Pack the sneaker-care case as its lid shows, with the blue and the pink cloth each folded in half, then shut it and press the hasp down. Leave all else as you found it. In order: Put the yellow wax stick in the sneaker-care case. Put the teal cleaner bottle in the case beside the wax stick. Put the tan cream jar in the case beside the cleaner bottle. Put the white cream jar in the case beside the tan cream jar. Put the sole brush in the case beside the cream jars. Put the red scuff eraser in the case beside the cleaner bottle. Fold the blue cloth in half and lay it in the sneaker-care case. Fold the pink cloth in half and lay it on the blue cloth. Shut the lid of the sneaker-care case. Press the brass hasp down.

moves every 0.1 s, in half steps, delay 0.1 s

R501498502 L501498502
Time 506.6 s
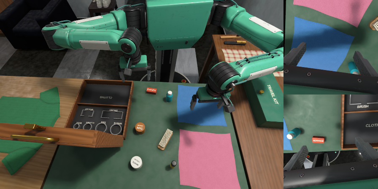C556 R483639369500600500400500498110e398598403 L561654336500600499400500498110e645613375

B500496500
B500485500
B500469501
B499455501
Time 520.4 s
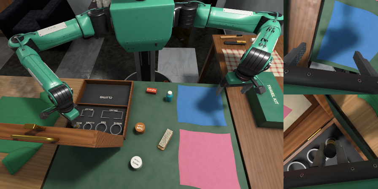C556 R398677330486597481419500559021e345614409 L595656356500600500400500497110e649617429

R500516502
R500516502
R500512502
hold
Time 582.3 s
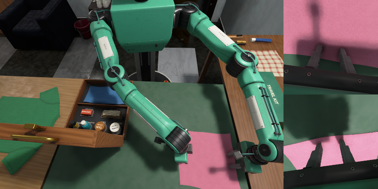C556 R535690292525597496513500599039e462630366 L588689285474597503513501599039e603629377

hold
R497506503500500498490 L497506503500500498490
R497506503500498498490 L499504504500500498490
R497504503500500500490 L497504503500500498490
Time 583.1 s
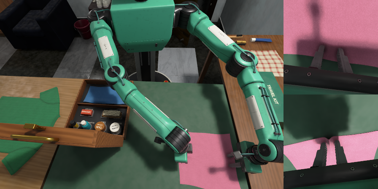C556 R535690293526597497513500599011e462630366 L588689285474597503513501599030e602629377

R496504501500500500495 L499504506502500500490
R496504501500500500495 L499504504502500500490
L499504504500500498490
L499504504500500498494
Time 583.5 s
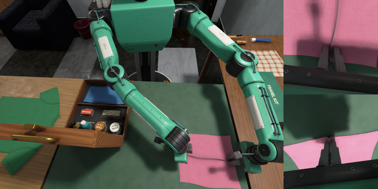C556 R535690293526596497513500599003e462630366 L588689285475597503513501599011e602628377

L499504504500500498495
hold
hold
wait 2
R496486501 L499484504
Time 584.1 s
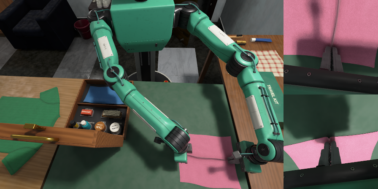C556 R535690293526596496513500599003e461631366 L588689286475597503513500599003e603628377

R496464501 L499464504
R497436503 L497434503
R494416509 L494414507
R487398513 L489398512
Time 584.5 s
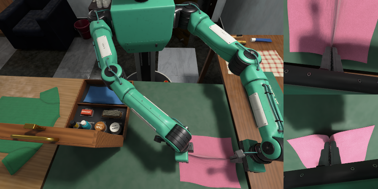C556 R535681292526596496513500599003e460627365 L588681285476597503513500599002e604626378

R479392518 L482392516
R474390523 L474388523e509446506
R469390527 L468388529e512444509
R453400542502500499500 L454398545502500500500
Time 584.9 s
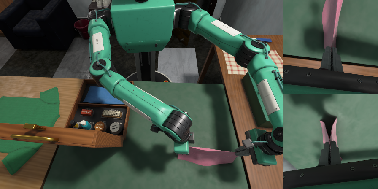C556 R531659296526596496513501599003e451617363 L584659289476597503513501599002e608616380

R436418559 L438416559504500501500
R418448575504500499500 L420446575506500501500
R408474585506500499500 L409470587506500499500e528494521
R402490592509500498500 L403490594506500499500e524500518
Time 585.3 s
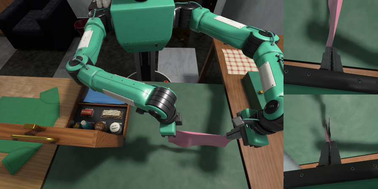C556 R520645306527596497513500599003e431610361 L573645299475597504512499599002e614609384

R401498595509500498500 L400496597506500499500e516500512
R403500594508498500500 L403500596508500500500e510504509
R401502595508498500500 L402500598508500500500e503502503
R401498594508498500500 L403498596508500500500
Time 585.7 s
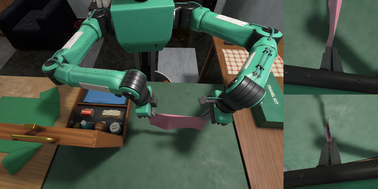C556 R498644328528596501512495599003e404612364 L551644321476597509512494599002e619608388

R401502595510500500500 L400498597506500499500
R401500594508500500500 L401498595506500499500
R401500594508498500500 L401500594508500502500e478498482
R401500594508498500500 L401500595508500502500e467494476
